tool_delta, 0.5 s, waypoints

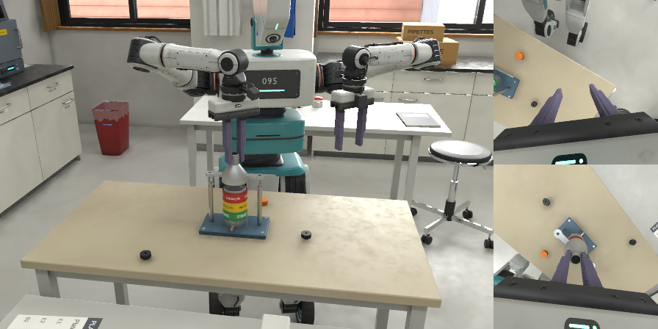R -34 475 1210, 0 100 0, -88 0 -48, 25. L 310 490 1365, 0 100 0, 87 0 49, 69. Base. Camera 693, 0 38 93, 100 0 0

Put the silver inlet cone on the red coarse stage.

R500500512500499501491
